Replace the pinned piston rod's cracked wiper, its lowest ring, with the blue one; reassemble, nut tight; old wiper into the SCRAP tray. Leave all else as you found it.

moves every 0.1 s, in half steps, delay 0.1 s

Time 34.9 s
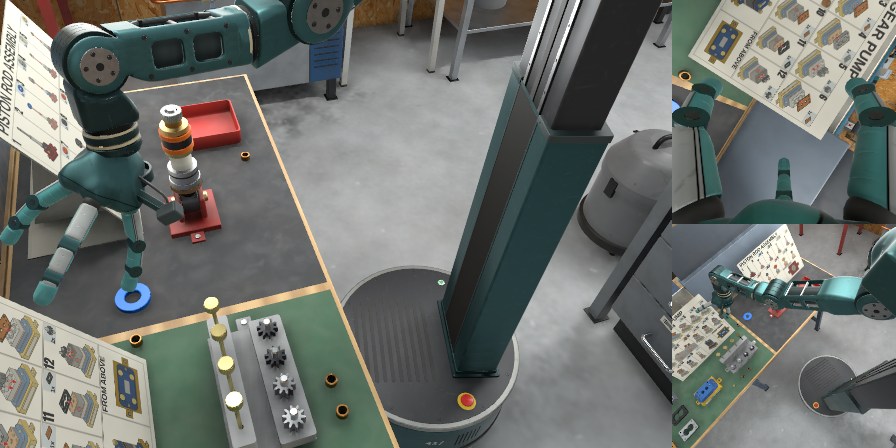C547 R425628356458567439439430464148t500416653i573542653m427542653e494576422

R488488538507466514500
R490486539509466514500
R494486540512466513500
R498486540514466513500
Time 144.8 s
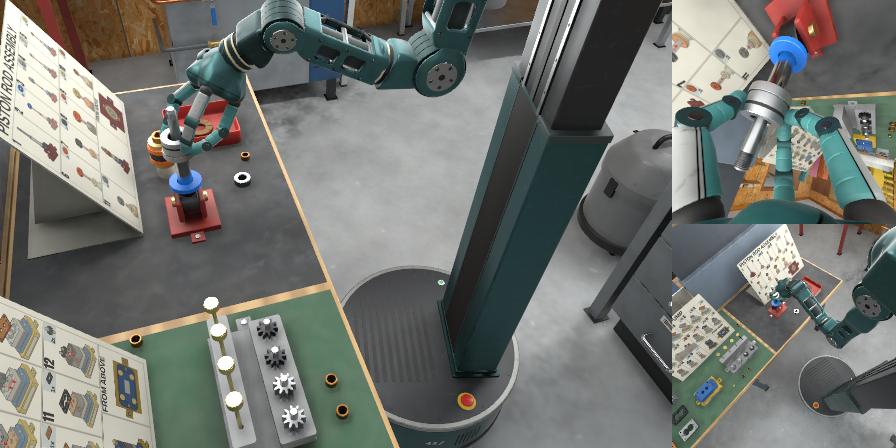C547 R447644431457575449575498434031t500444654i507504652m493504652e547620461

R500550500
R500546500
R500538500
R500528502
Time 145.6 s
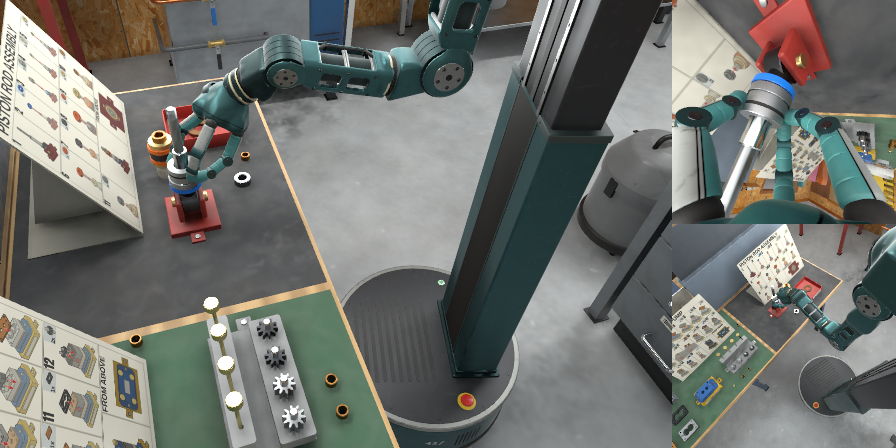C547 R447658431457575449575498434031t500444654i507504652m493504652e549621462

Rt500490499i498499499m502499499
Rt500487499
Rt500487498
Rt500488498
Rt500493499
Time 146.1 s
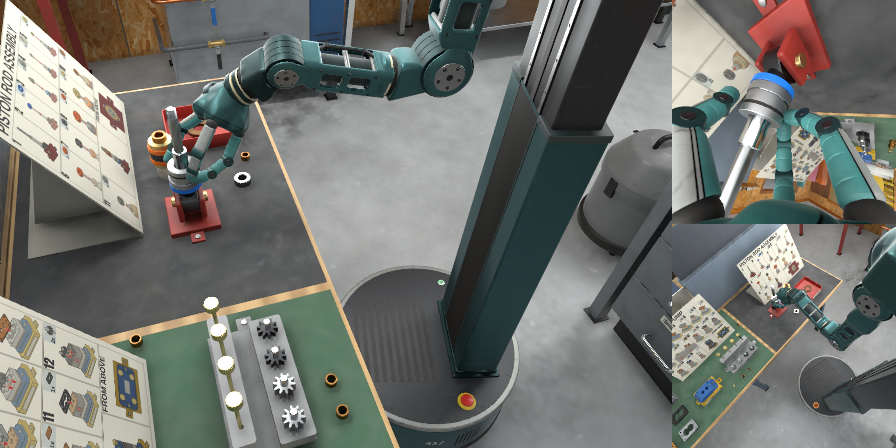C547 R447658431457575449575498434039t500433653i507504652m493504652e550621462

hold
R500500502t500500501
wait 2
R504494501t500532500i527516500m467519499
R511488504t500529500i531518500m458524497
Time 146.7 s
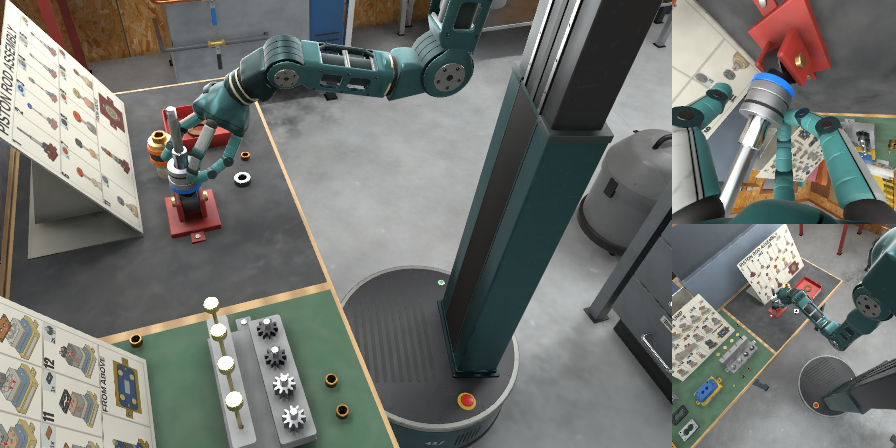C547 R447658431457575449575498434044t500426653i507504653m493504652e550621462

R521484517i527516500m467519498
R529480527502500498500t500513498m490506499
R525478534508500493500t500512498m502499501
R516476540515500489500t500508498m505497501
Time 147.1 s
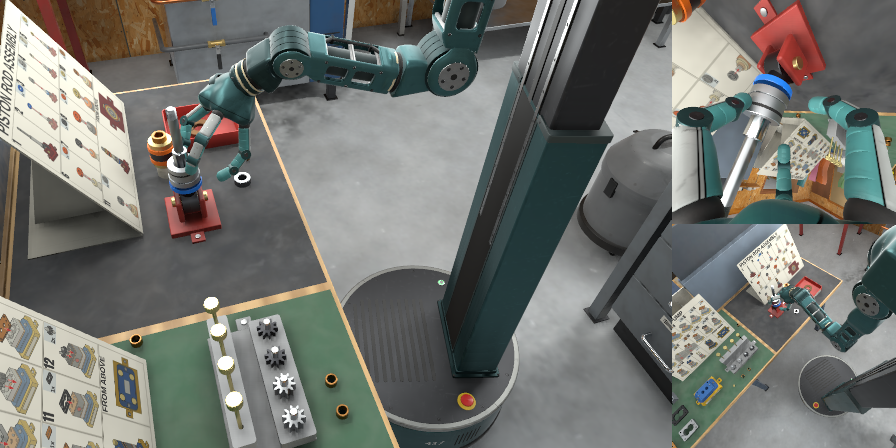C547 R450655435457575450575499434078t500452653i537522653m456525651e553621463

R499476551520500482500t500501500m503498501
R484476558525500477500t500497501
R461482559527500477500
R445490556527498477500
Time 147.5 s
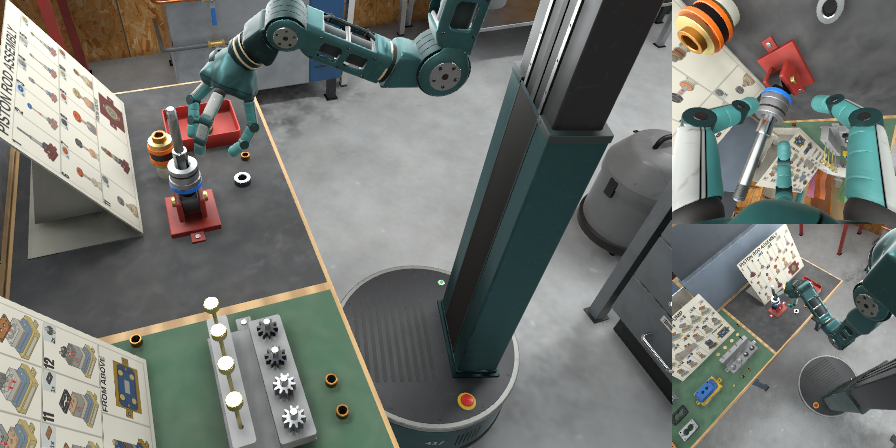C547 R450650447468587463575499434072t500457652i539523653m461523652e542620462

R431494555527498477500
R421496555527500477500
R421506546529500478500
R425516533529500478500
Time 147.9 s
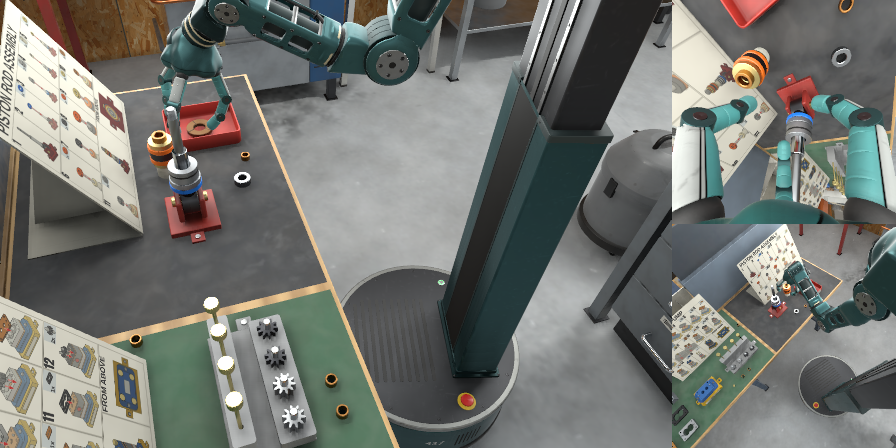C547 R436649459484597481575499434073t500456653i539523653m461522652e518612461

R439524520527500479500
R453528510522500482500
R471528502514500491500
R488522499507500497500
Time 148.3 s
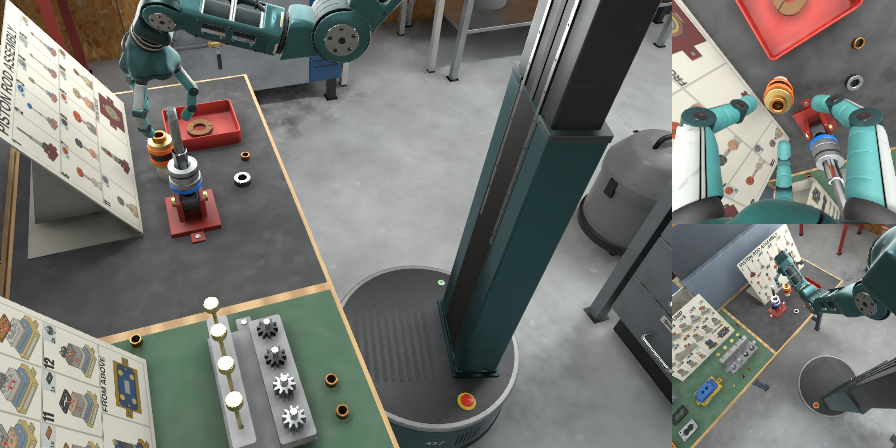C547 R425654464498600497575499434073t500456653i539523653m461522652e505603459

R498512500
hold
R500500500500500500500
hold
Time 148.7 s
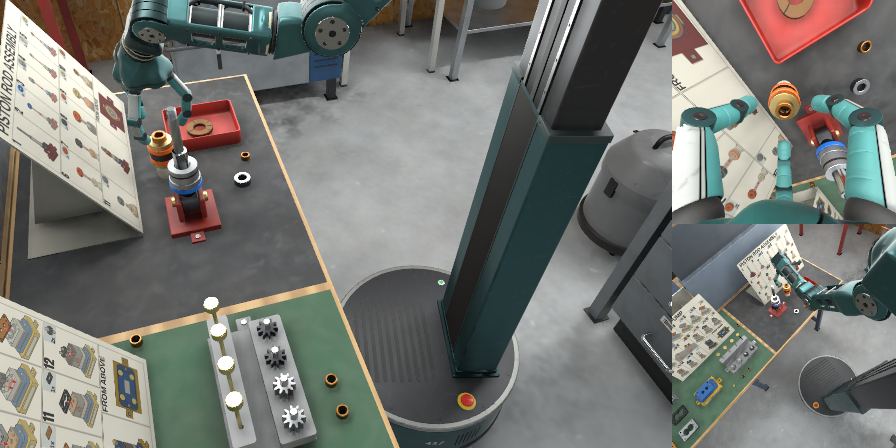C547 R423657464500600500575500434073t500456653i539523653m461522652e503601458

hold
R500512500
R500528500
R500546500
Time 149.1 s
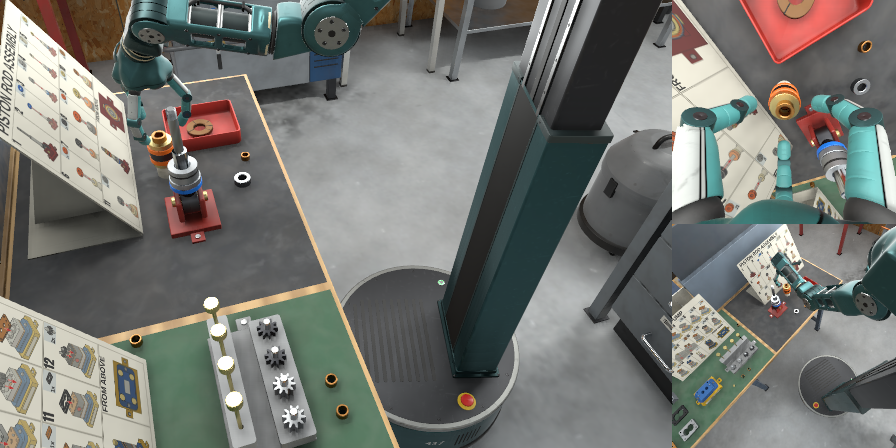C547 R423658464500600500575500434073t500456653i539523653m461522652e502601458

R500560500
R500568500
R500568500
R500558500
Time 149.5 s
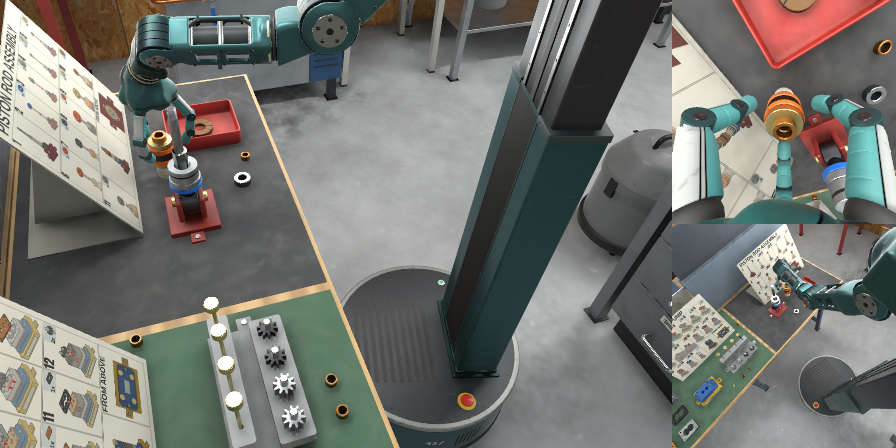C547 R423670464501600500575499434073t500456653i539523653m461522652e501600458

R498546500
R498534502
R500522502
R500510500
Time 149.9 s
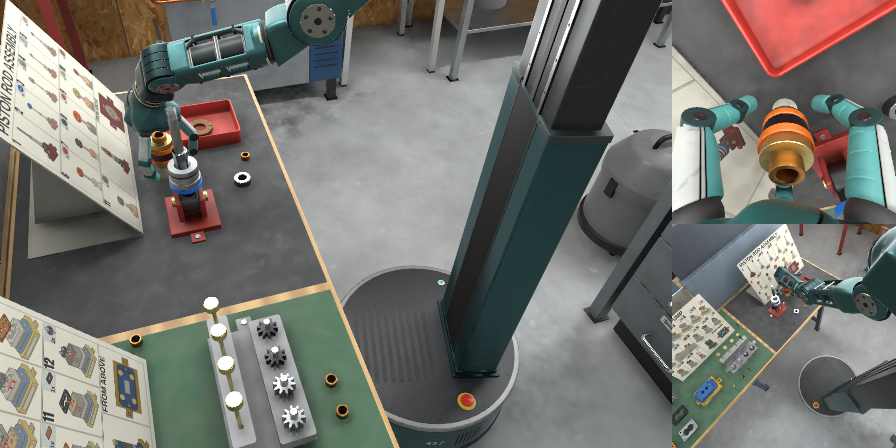C547 R423680464500600500575499434073t500456653i539523653m461522652e497596458

hold
hold
hold
Rt500503500i497498500m502499500
Rt500505500i495497500m504498500
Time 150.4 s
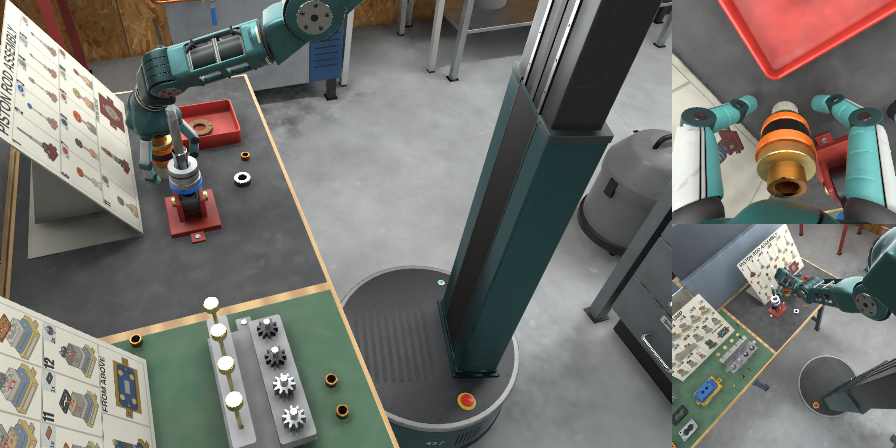C547 R423681464500600500575500434073t500456653i539523653m461522652e496595458

Rt500505500m504498500
Rt500505500i495497500m504497500
Rt500505500i495497500m504497500
Rt500505500i495497500m504497500
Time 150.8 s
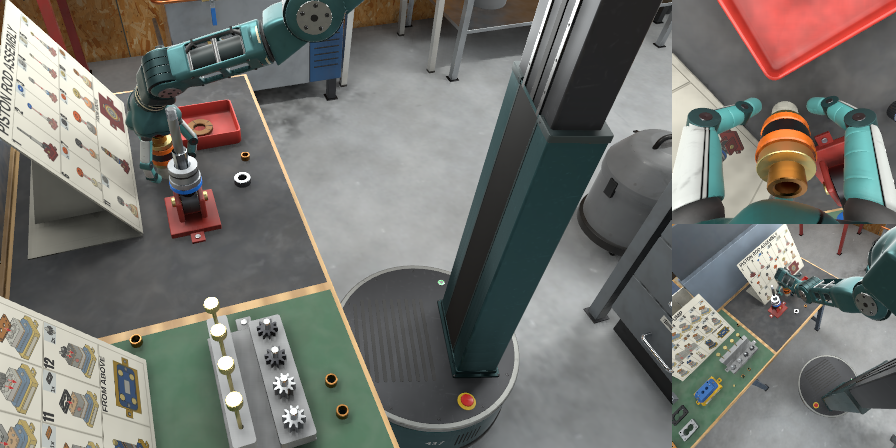C547 R423682464500600500575500434061t500462653i533519653m466520653e496595458

Rt500505500i495497500m504497500
Rt500505500i495497500m504497500
Rt500505500i495497500m504497500
Rt500505500i495497500m504497500
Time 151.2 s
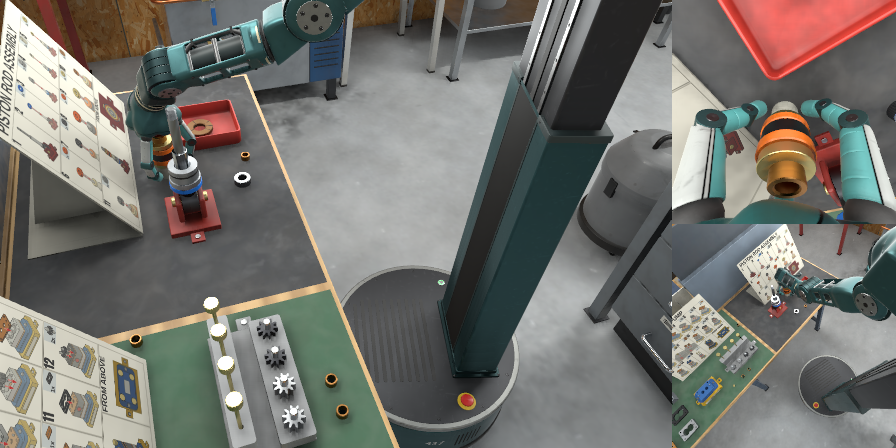C547 R423682464500600500575500434048t500469653i527516653m471517652e496595458

Rt500505500i495497500m504497500
Rt500505500i495497500m504497500
Rt500505500i495497500m504497500
Rt500505500i499499500m504497500
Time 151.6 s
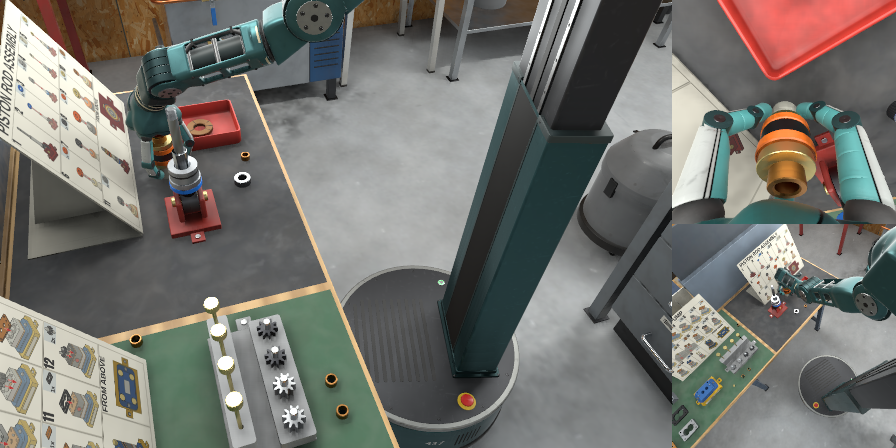C547 R423682464500600500575500434035t500475653i522513653m476514652e496595458

Rt500505500m504497500
Rt500501499i496498498m501499499
R500502500t500513494i480488490m517490492
Rt500523487i468482480m529484482
Rt500525486i468481478m530483480
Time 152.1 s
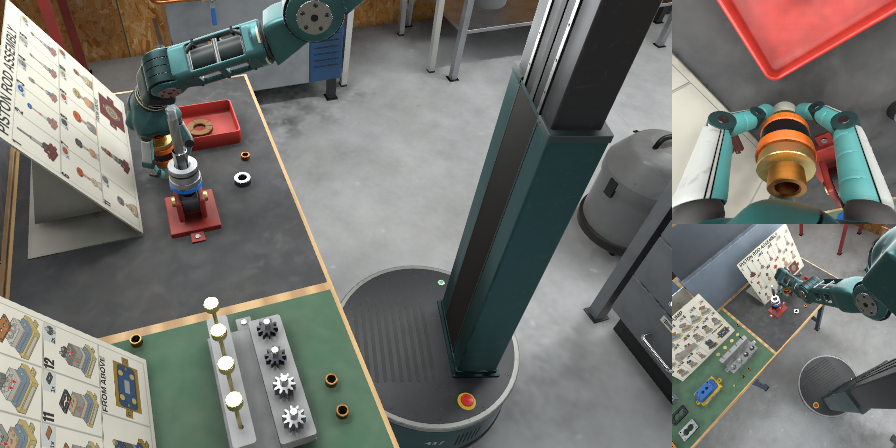C547 R423682464500600500575500434030t500478652i520512653m479512652e496595458

Ri468481478m530483480
Rm530483480
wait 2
R500490500
R500480500
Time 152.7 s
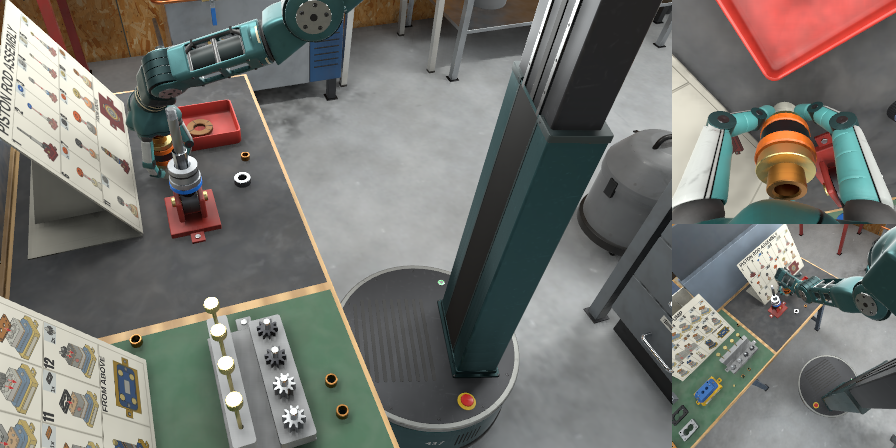C547 R423682464500600500575500434028t500479652i520511652m479512652e496595458

R501462496t500526486i466480476m532482478
R504442491502498500500t500529483i463479472m535480474
R512420480500494500500t500531481i460477468m538478470
R516408473500490500500t500532480i460477467
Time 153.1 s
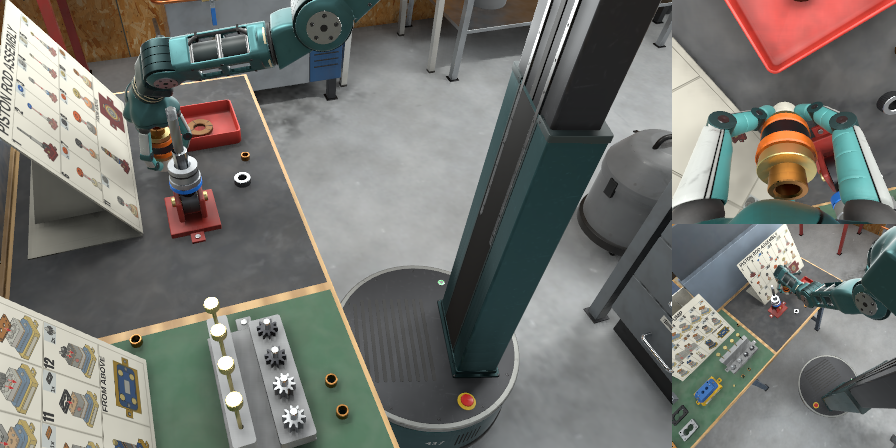C547 R424673463500600500576500435028t500479652i519511652m479512652e503601457

R517402469500488500500
R517400467500488500500
R515396466500488500500
R517396467500490498500
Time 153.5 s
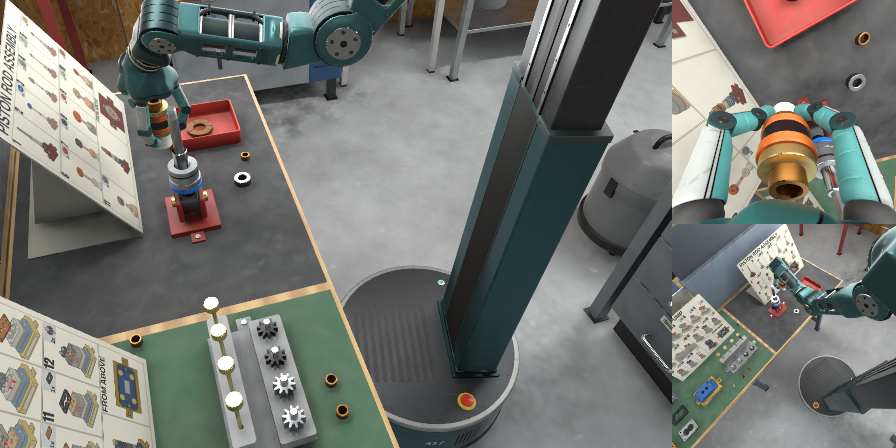C547 R427655457499600500580501441028t500480651i519511652m479512652e507604456

R517396467500490498500
R517396467498488498500
R522402462498486498500
R526408456500486500500
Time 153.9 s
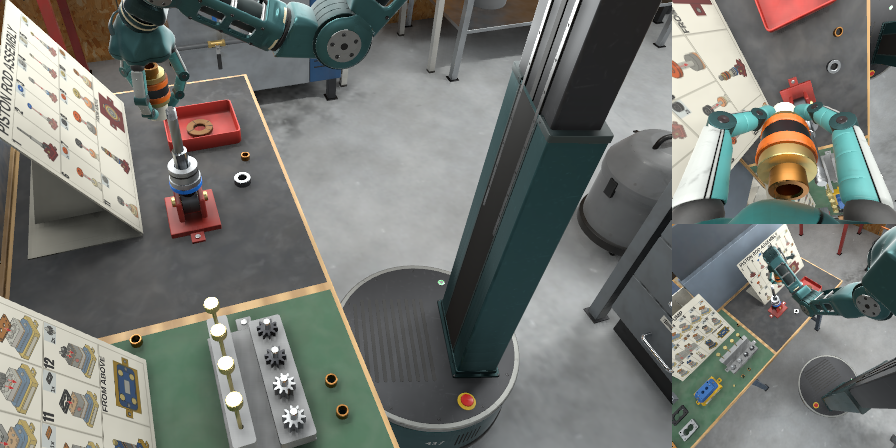C547 R431634450500600500585500447028t500480651i519511652m479512652e506603453

R528424457500486500500
R525440460500486500500
R521460468500488498500
R520476474500490498500
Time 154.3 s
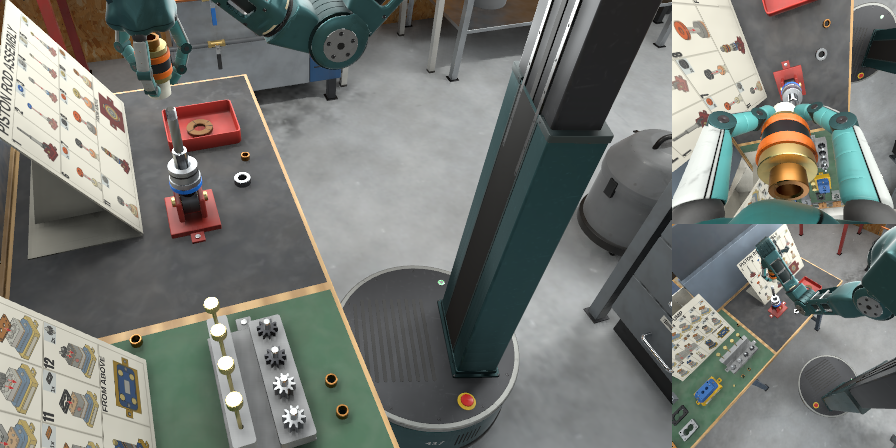C547 R436619441499600500590501457028t500480651i519511652m479512652e504601448

R517496477498492500500
R517512479500492500500
R514518484
R506514491500498500500
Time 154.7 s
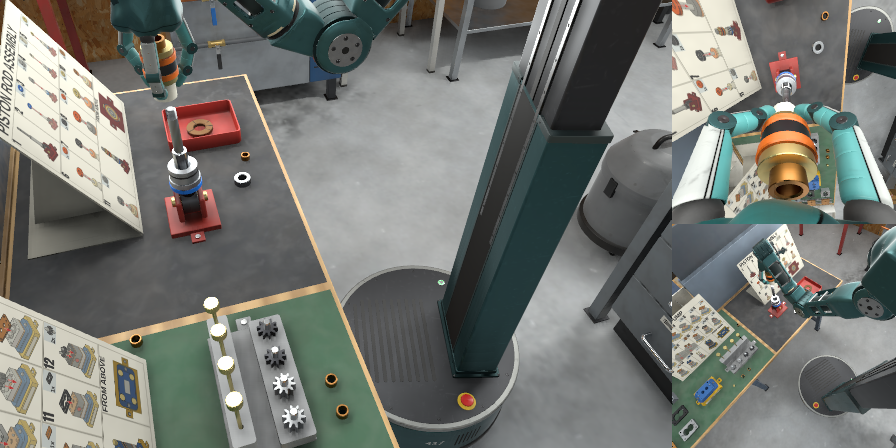C547 R440618436500600500593500463028t500480651i519511652m479512652e506602446

R502508498t500531481m539478469
hold
hold
hold
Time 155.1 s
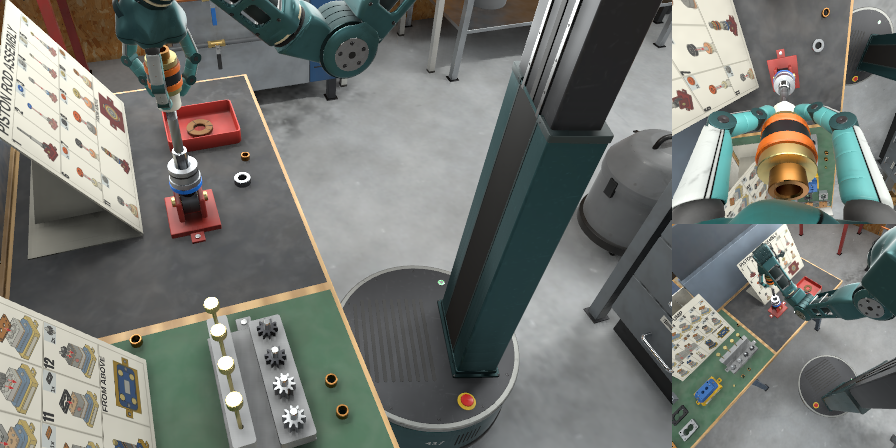C547 R441621435500600500593500463028t500480651i519511652m480512652e507603446

hold
hold
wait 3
R500502500
R500512502
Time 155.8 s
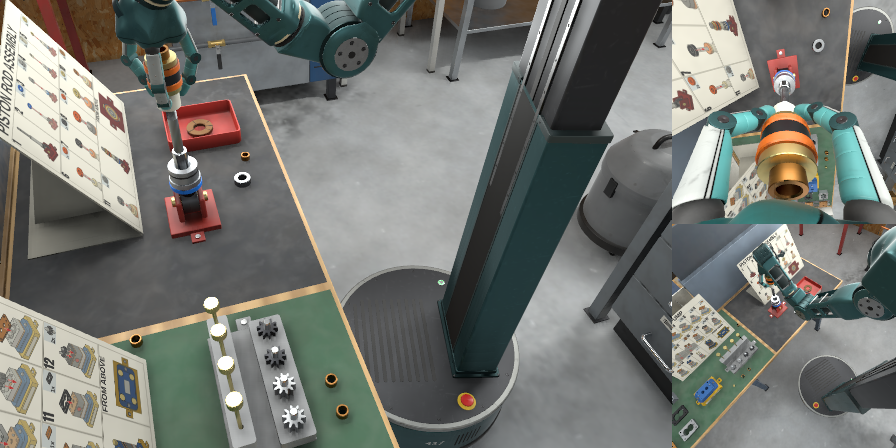C547 R441620435500600500593500463028t500480651i519511652m480512652e507603446

R502524502
R502530500
R502534500
R502536500
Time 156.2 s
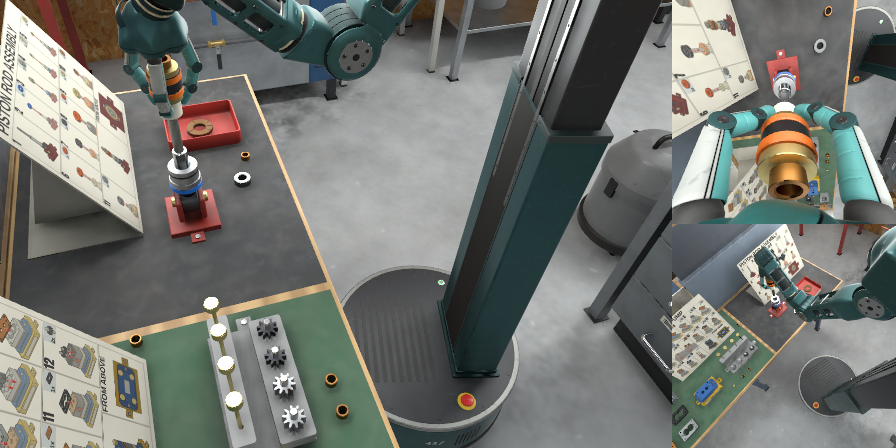C547 R441625435500600500593500463028t500479651i519511652m480512652e509604446

R500536500
R500534500
R502534500
R502534500
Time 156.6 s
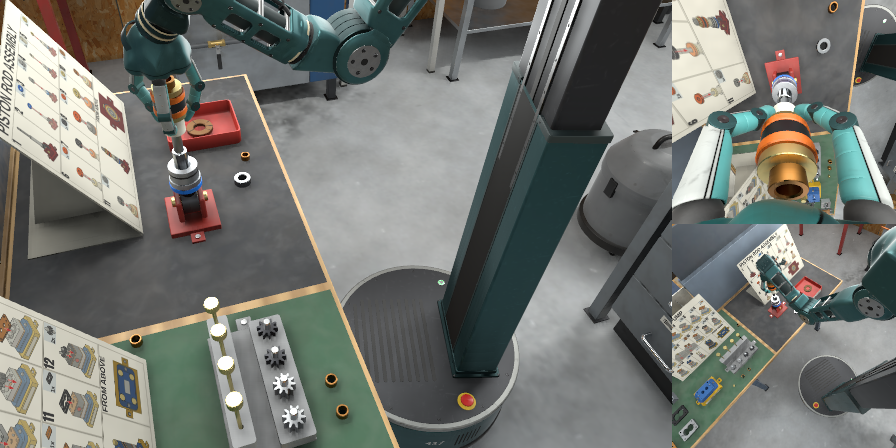C547 R441634435500600500593500463028t500480651i519511652m480512652e512607448

R502536500
R500534500
R502534500
R502532500
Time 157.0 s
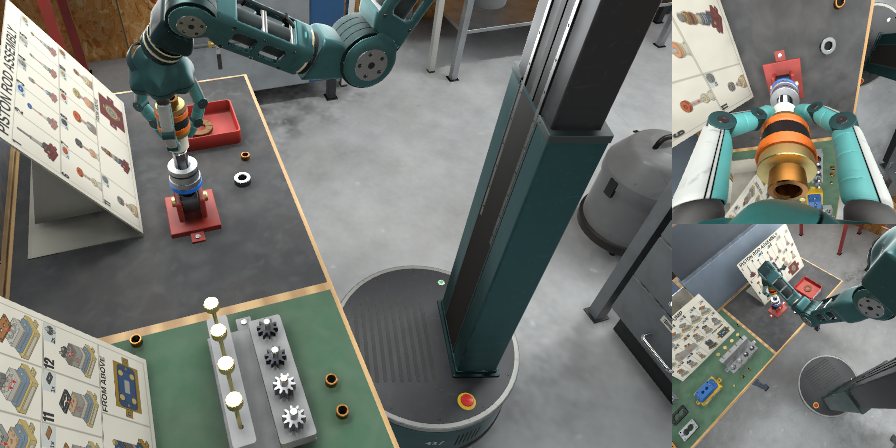C547 R441642435500600500593500463028t500479651i519511652m480512652e515609448

R502526500
R500520500
R500516500
R500512500
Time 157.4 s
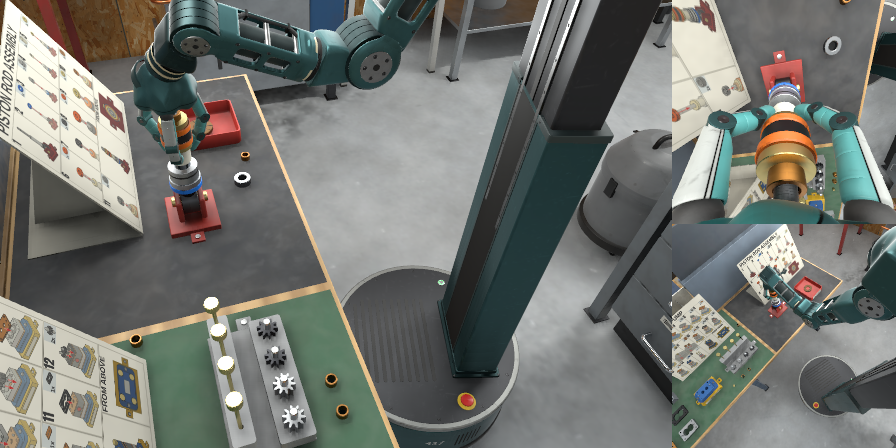C547 R441648435500600500593500463028t500480651i519511652m480512652e517610449

hold
hold
hold
R502500502t500517492i477487487m522488488
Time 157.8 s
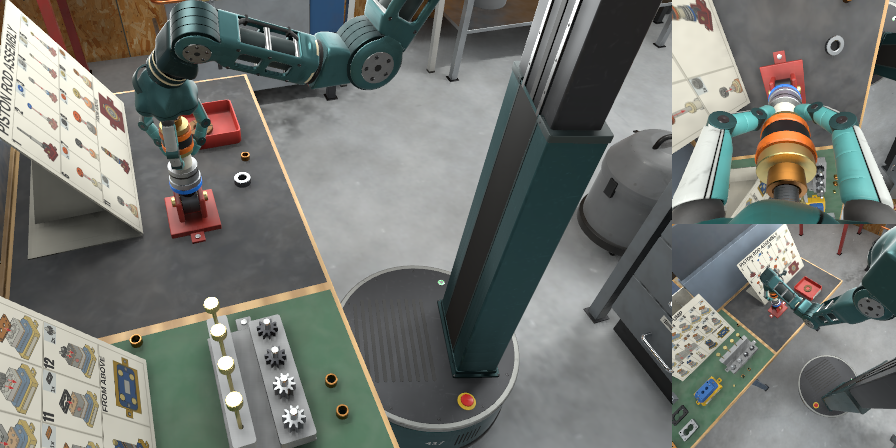C547 R441650435500600500593500463028t500480651i519511652m480512652e517610449

Rt500501500i499500500m501500500
Rt500499500i501500500m499500500
R500500500t500499500i501500500m499500500
Rt500499499i501500499m499500499
Rt500498499i501501499m499501499
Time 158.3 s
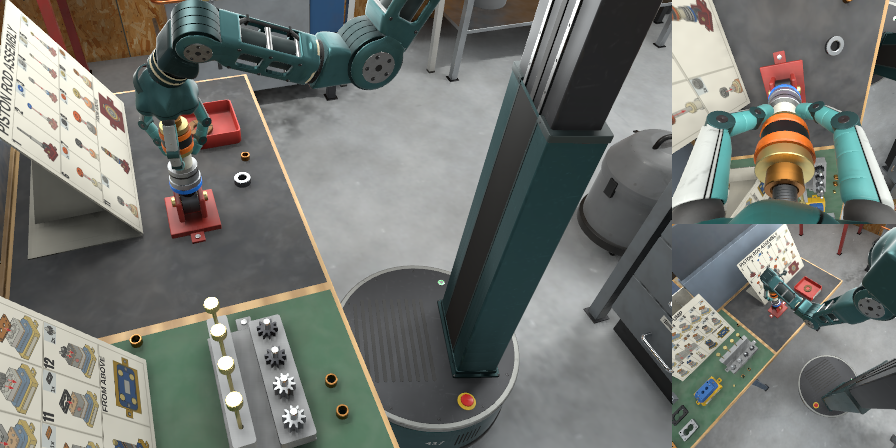C547 R441650435500600500593500463033t500477652i522512653m477513652e518610449

Rt500491500i508505500m493504500
Rt500485501i513507500m488507501
Rt500484501i514508500m486508501
Rt500489500m492505500
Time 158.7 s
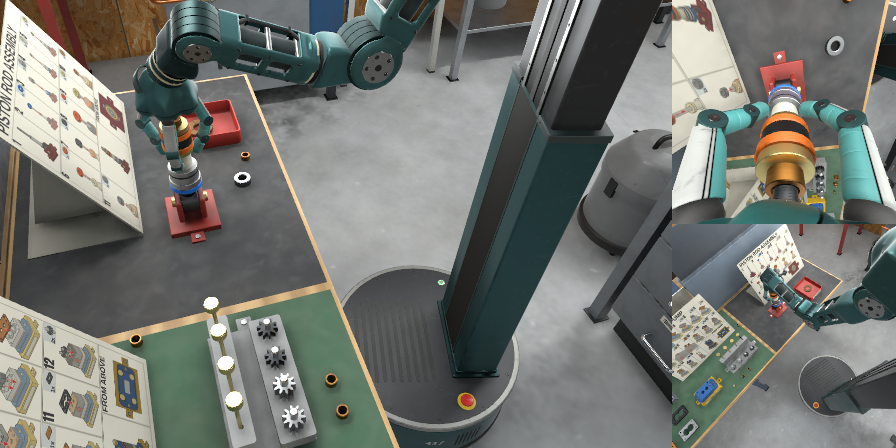C547 R441650435500600500593500463049t500468652i528516653m471517652e517610449

hold
Rt500498500
hold
hold
R500488500
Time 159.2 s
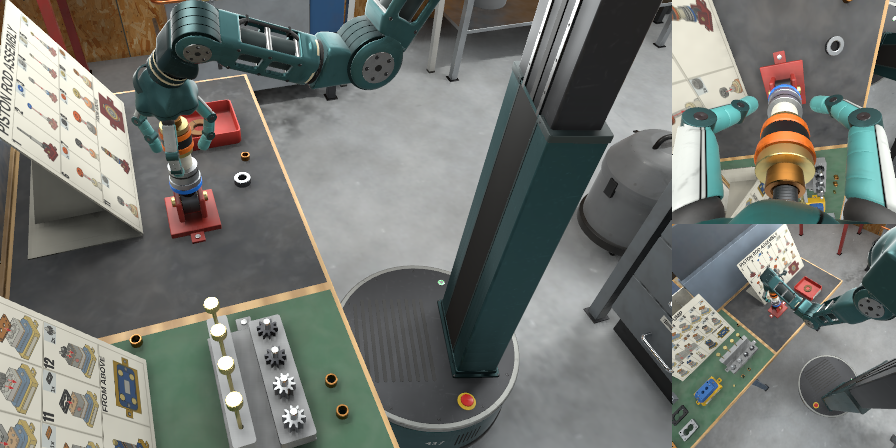C547 R441650435500600500593500463070t500457652i538522652m463521652e517610449

R500470500
R500442500
R500422500
R502418500
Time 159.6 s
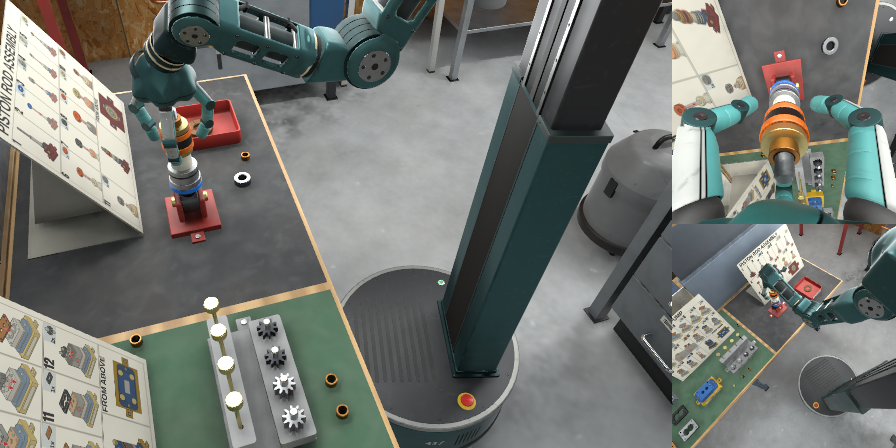C547 R441642435499600500593501463070t500457652i538522652m463521652e516609449

R505428505500498498500
R516450514500496498500
R527476526500492500500
R543504540500488500500
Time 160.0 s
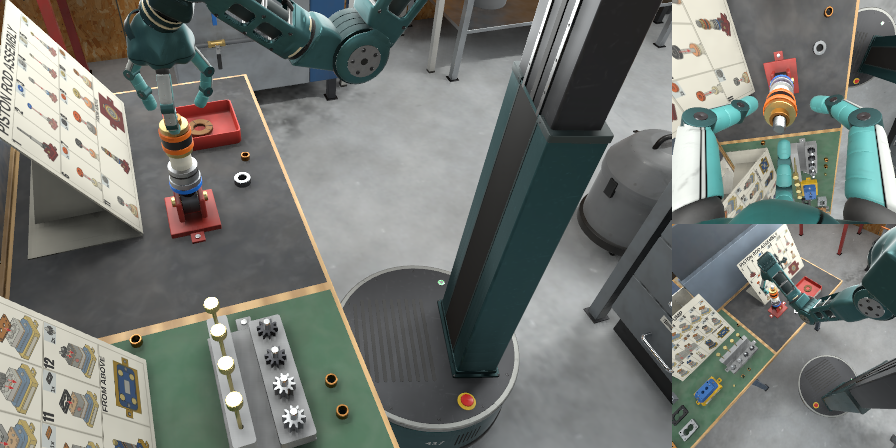C547 R443629437500600500594500465070t500457652i538522652m463521652e512607448

R553528550500484498500
R554552554500482498500
R548574551500484500500
R536590542500488500500
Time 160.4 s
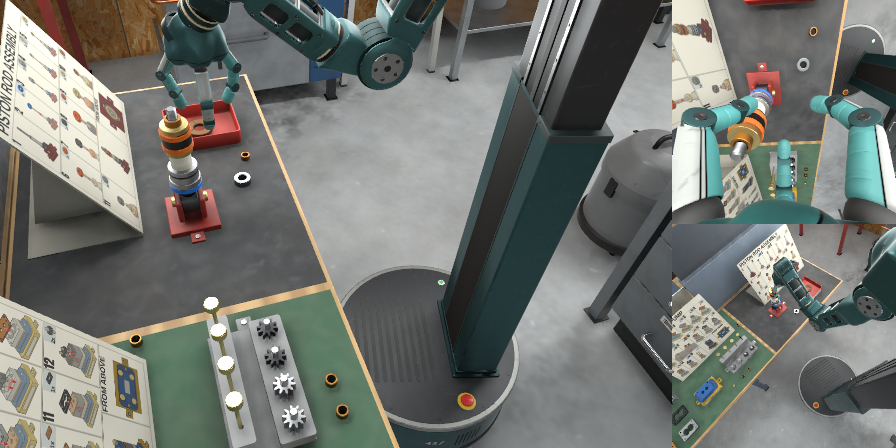C547 R455638448500600500597500478070t500457652i538522652m463521652e527615456

R525600534500492500500
R518604528500494500500
R517604526500494500500
R515598524500494500500
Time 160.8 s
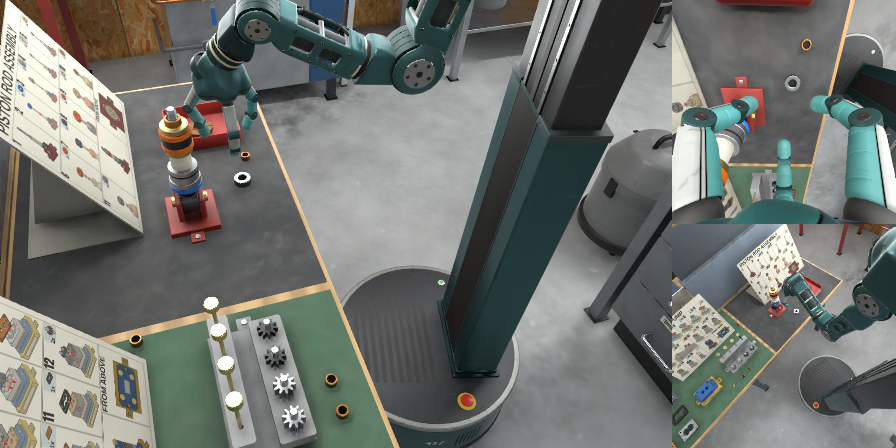C547 R459660455501600500599499483070t500457652i538522652m463521652e540619461

R514588521
R511564515500498502500
R507540508500498502500
R502518502
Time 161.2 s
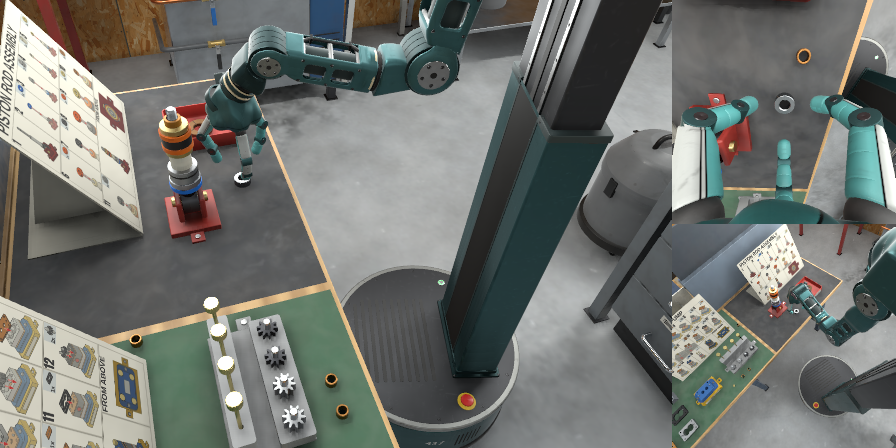C547 R462674458500600500599500485070t500457652i538522652m463521652e545620462

hold
hold
hold
hold
R500510500
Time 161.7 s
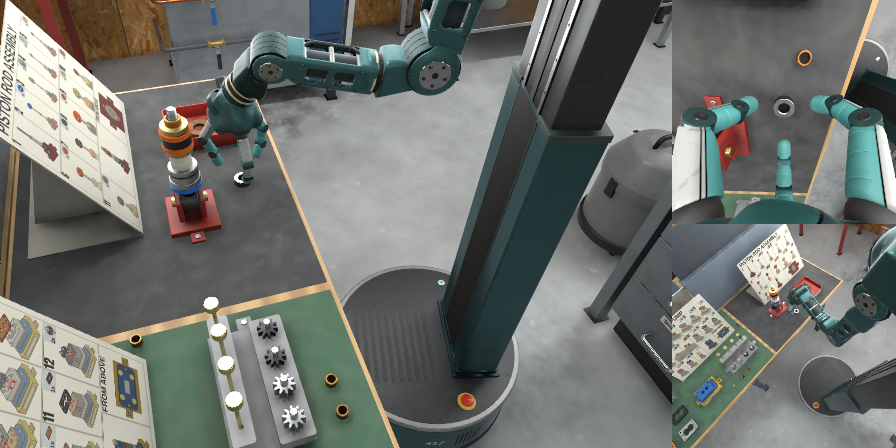C547 R462675458500600500599500486070t500457652i538522652m463521652e545620462

R500522500
R500530500
R500534500
R500528500
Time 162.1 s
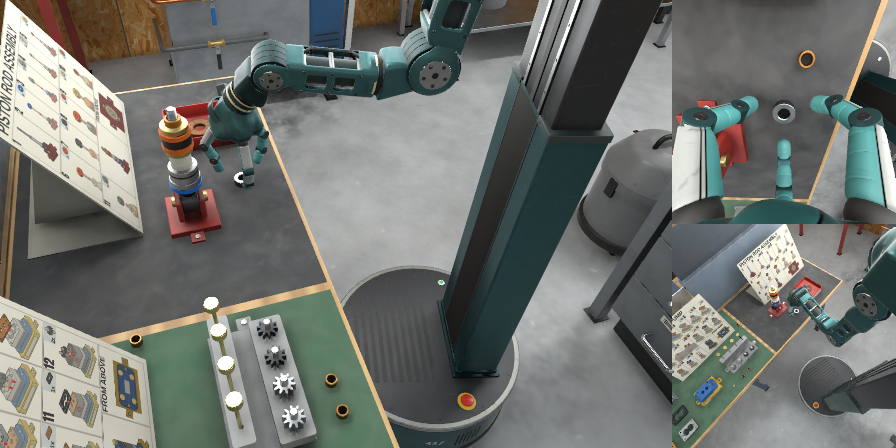C547 R462681458500600500599500485070t500457652i538522652m463521652e545620462

R500520500
R500510500
hold
hold
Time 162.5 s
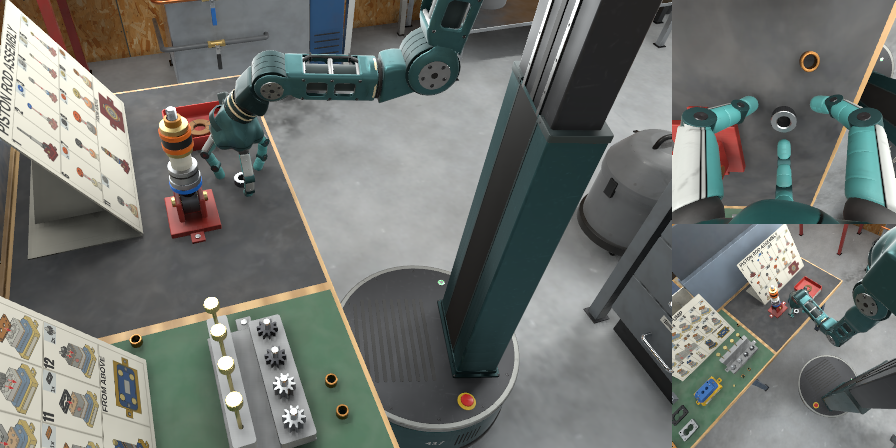C547 R462684458500600500599500486070t500457652i538522652m463521652e545620462

Rt500503500i498499500m502499500
Rt500505500i496498500m504498500
Rt500505500i496498500
Rt500505500i496498500m504498500
Rt500505500i496497500m504498500
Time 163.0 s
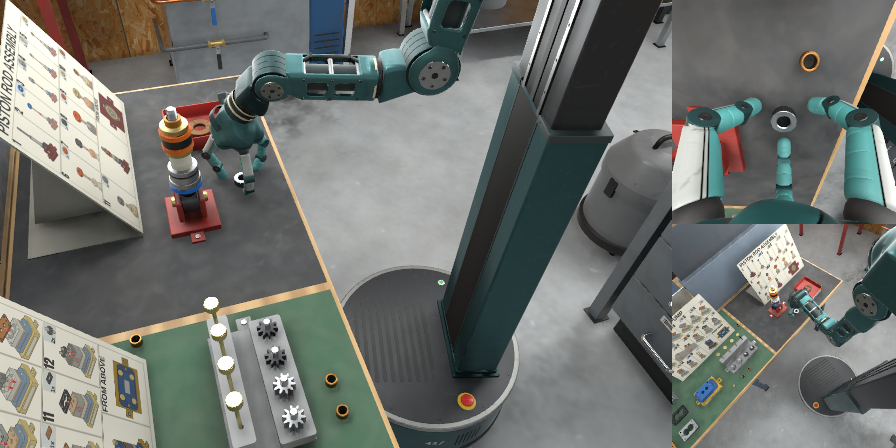C547 R462684458500600500599500486060t500462652i534520652m467519652e545620462

Rt500505500i496497500m504498500
Rt500505500i496498500m504498500
Rt500505500i496498500m504498500
Rt500505500i496498500m504498500
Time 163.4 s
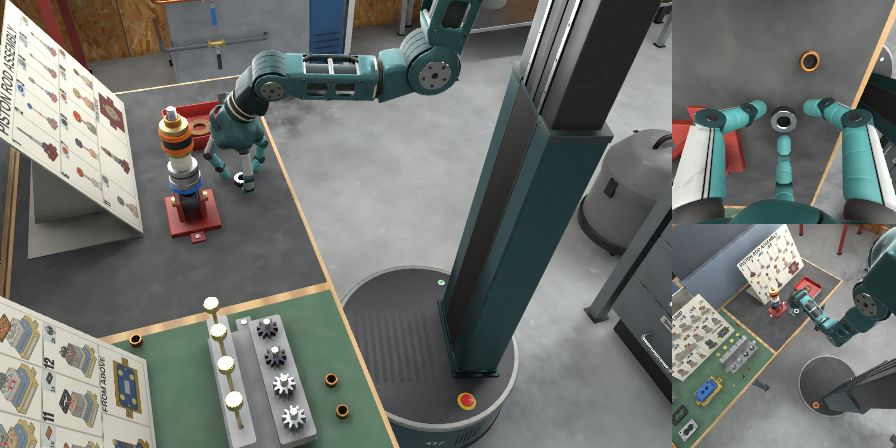C547 R462684458500600500599500486049t500469652i529517652m471517652e545620462

Rt500505500i496498500m504498500
Rt500505500i496498500m504498500
Rt500505500i496498500m504498500
Rt500505500i496498500m504498500
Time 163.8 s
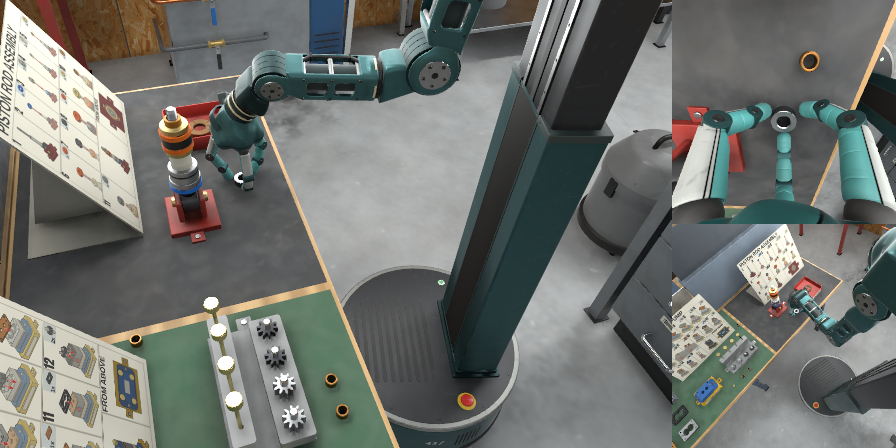C547 R462684458500600500599500486039t500475652i525515652m475514652e545620462

Rt500505500i496498500m504498500
Rt500505500i496498500m504498500
Rt500501500i496498500m504498500
Rt500499500i496498500m499500500
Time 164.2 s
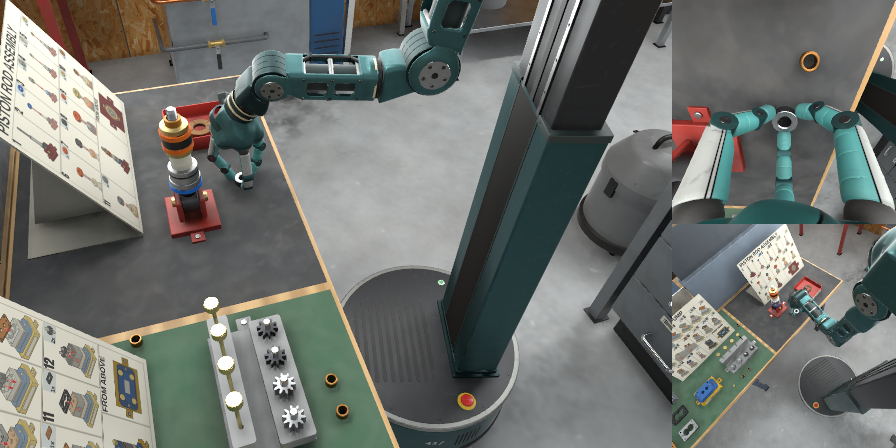C547 R462683458500600500599500486029t500479653i520512653m479512653e545620462

Ri496497500
Rt500514494i485491492m516491492
Rt500524487i474485482m529483482
Rt500522489m528484484
Rt500524487i473484481m530482481
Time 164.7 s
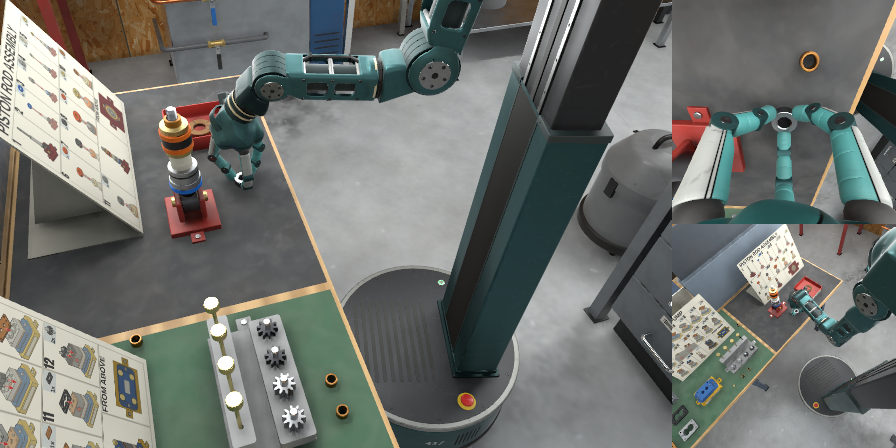C547 R462684458500600500599500486025t500481652i517510652m480512652e545620462

Rm530483480
hold
hold
R498488498
R498474498
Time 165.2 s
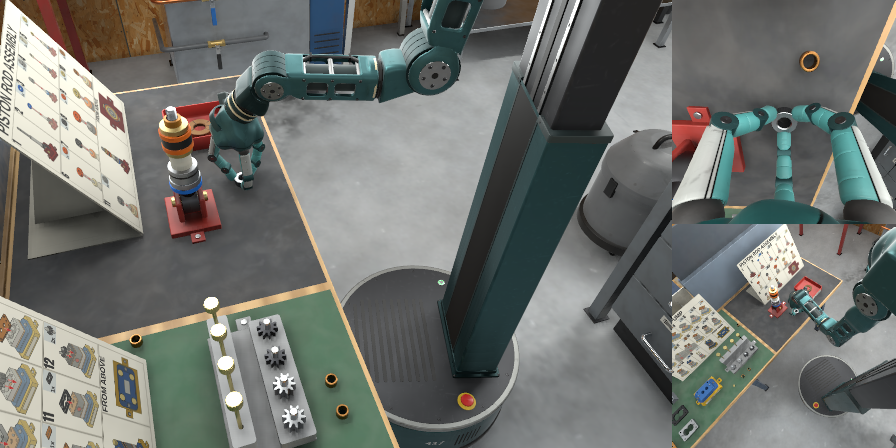C547 R462684458500600500599500486024t500481652i517510651m480512652e545620462

R495452493
R490432488500498500500
R486414481500496500500t500527485i470483478m534481477
R482406478t500530482i466481474m537479472
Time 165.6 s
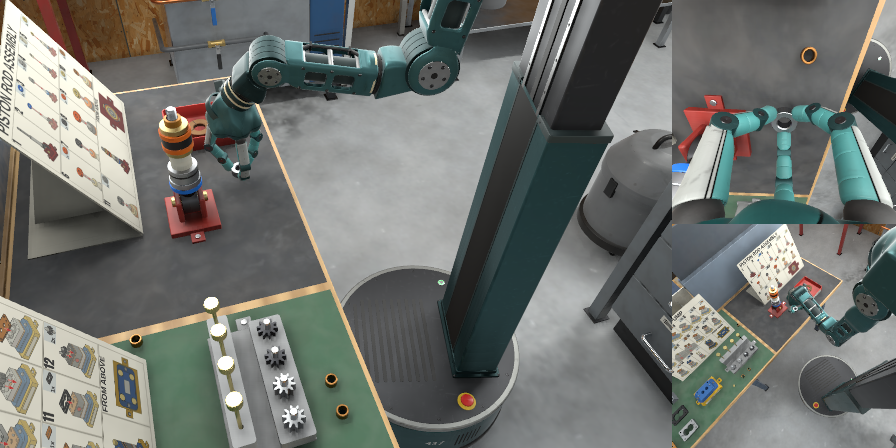C547 R461674457500600500599500486024t500481652i517510651m480512652e544620462

R481404475500496498500t500532479i463479470m540477468
R481402475
R483402476500496498500m540478468
R481402473500496500500
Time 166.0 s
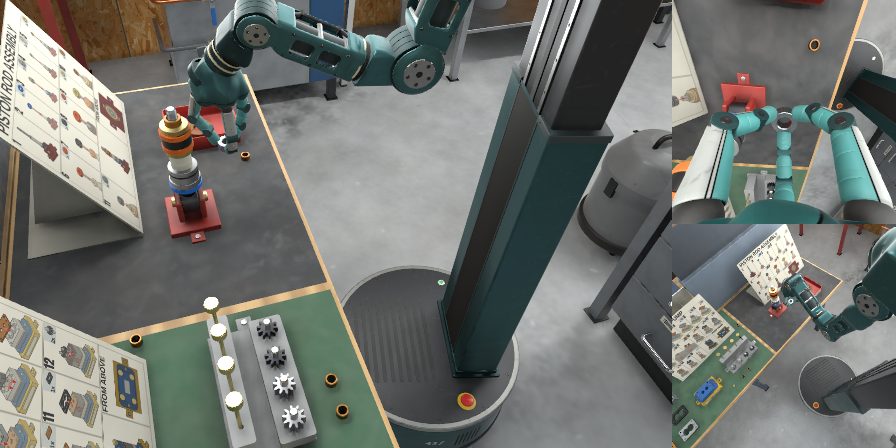C547 R457654452500600500599500489024t500482651i517510651m480511652e536618460

R481402473500496500500
R479406475500496498500
R474412470500494498500
R467422464500494500500
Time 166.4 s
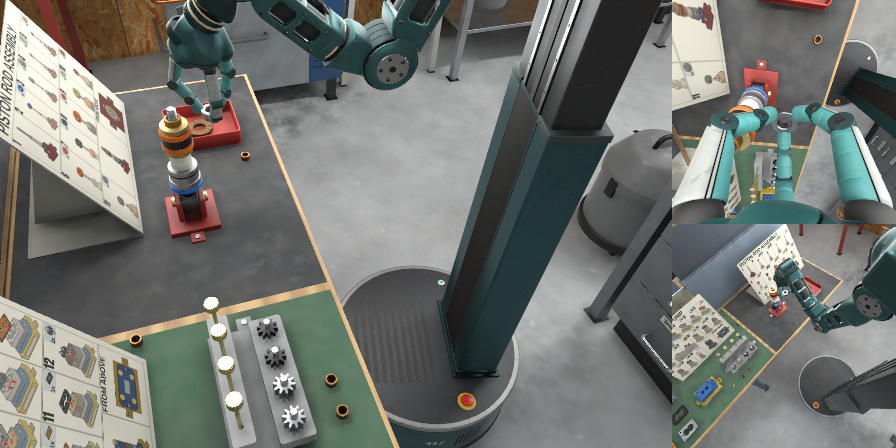C547 R453633446500600500600500492024t500482651i517510651m480511652e523614456

R461440461498492500500
R461458463498490498500
R468482469500490500500
R475500474500490500500
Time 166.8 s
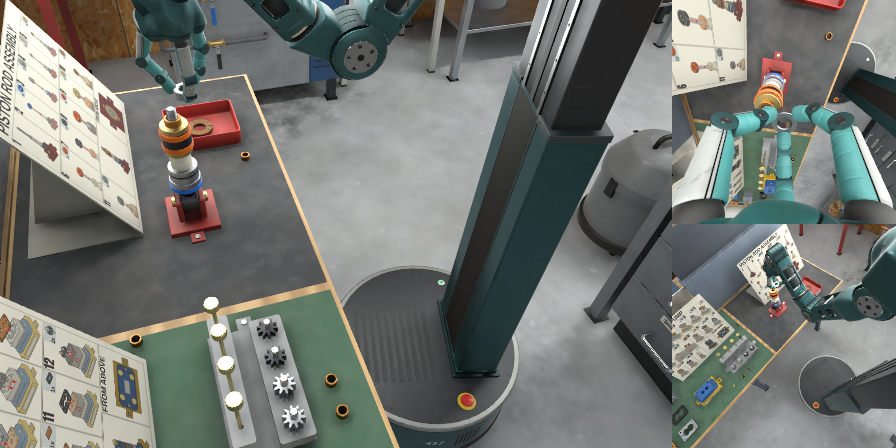C547 R444620438501600500600499499024t500482651i517510651m480511652e509605450

R483512484
R491516494500496502500
R498514498
hold
